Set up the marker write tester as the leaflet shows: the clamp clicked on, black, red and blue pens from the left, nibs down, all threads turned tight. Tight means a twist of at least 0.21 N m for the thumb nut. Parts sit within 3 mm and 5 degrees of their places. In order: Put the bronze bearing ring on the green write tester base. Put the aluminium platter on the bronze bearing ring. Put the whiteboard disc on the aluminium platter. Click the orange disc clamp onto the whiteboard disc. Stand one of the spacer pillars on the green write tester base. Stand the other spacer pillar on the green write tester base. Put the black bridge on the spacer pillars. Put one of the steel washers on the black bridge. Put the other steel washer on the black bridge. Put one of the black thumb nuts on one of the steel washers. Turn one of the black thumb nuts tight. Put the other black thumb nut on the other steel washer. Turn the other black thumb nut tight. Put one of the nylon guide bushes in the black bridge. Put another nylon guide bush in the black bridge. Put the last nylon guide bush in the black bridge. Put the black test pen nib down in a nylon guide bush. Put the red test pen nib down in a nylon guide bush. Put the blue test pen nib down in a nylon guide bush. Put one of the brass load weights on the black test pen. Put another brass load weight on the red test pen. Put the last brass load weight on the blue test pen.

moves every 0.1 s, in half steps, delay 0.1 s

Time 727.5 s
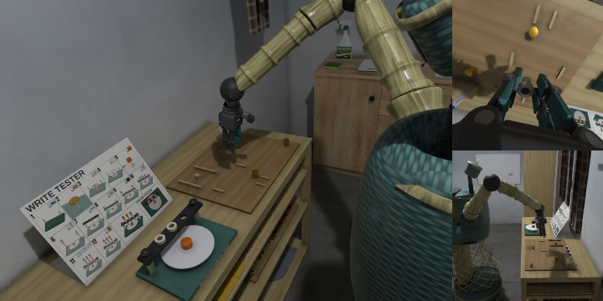C532 R483659509487599508448500414030e591537513

R457482402e447474459
R455482405e445476457
R453484403e444478454
R453486403e442482454
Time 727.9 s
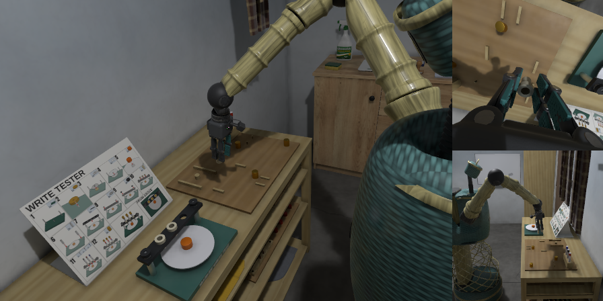C532 R475656491487599508448500414030e582532505

R453488405e440484451
R451490404e439486449
R449492404e439490449
R449494404e439494449
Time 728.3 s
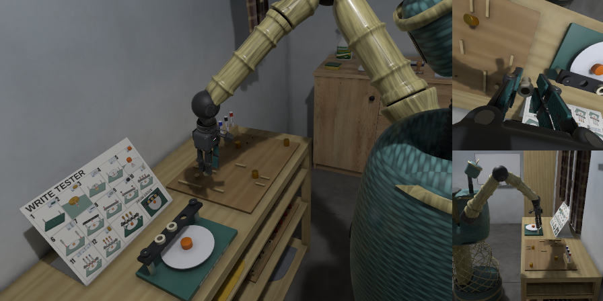C532 R465653470488599508448500414030e569528494

R450498406e439496447
R452502409e439498447
R455508412e441502447
R461514421e446506453
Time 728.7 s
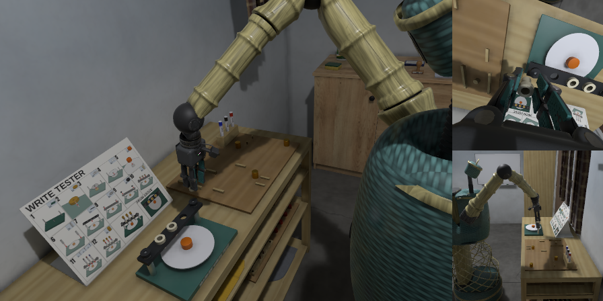C532 R454653450488599508448500414030e555527481

R467518436
R476522450
R485524463
R492522477
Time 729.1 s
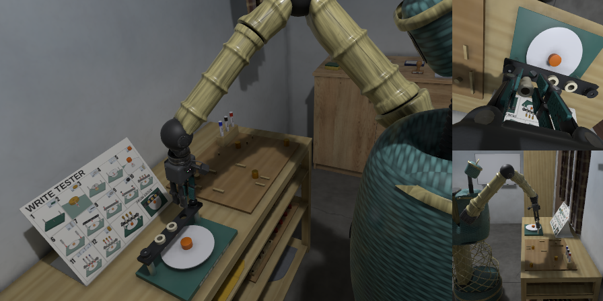C532 R447658436488599508448500414030e543529470

R495520486
R497514495
R500510500
hold
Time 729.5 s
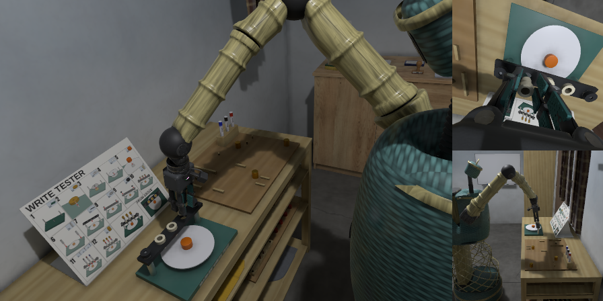C532 R447662435487599508448500414030e540530468

hold
R501500498
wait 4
R499500502
hold
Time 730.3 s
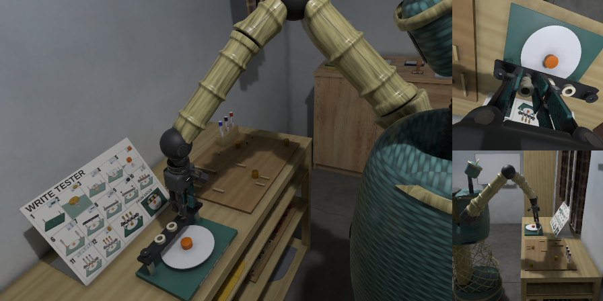C532 R447662435487599508448500414030e540530468

hold
hold
R502502499
R503508497
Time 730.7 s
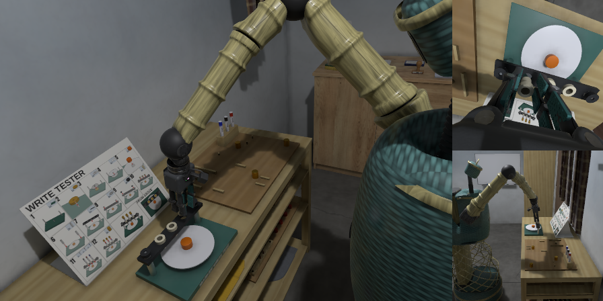C532 R447662435487599508448500414030e540530468

R501510498e495506505
R501510498
R500510500
R500510500
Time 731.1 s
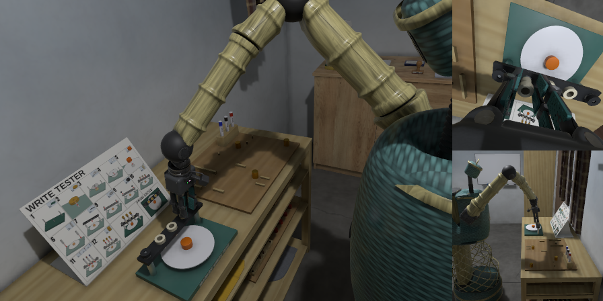C532 R447665435487599508448500414030e539531469

R500510500
R500512500
R500510500
R501510498
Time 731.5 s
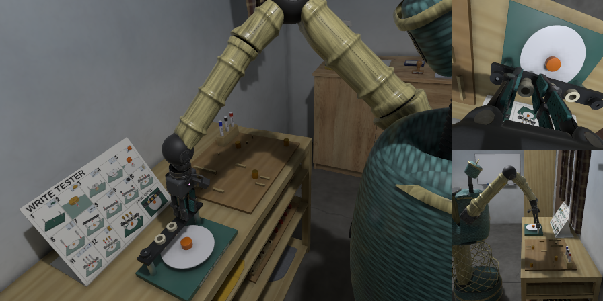C532 R447667435487599508448500414030e538532468

R501510498
R500510500
R500510500
R500512500
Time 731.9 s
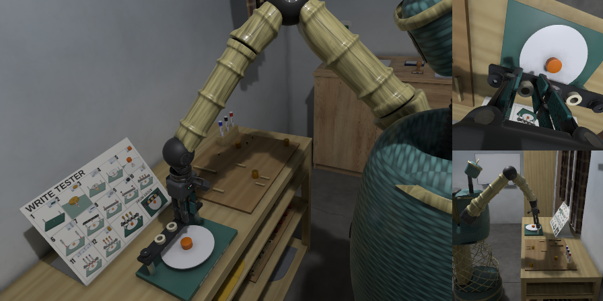C532 R447669435487599508448500414030e536533467

R500512500
R500510500
R500508500
hold
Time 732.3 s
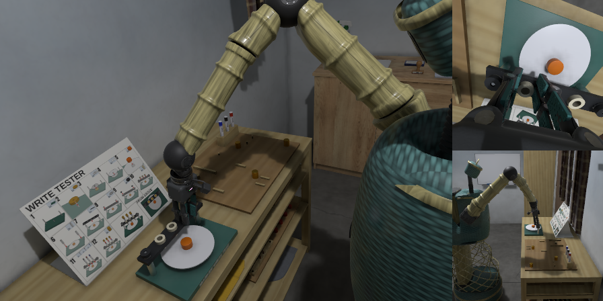C532 R447672435487599508448500414030e535533467

hold
R500502500500500500510
R500502500500500500509
hold
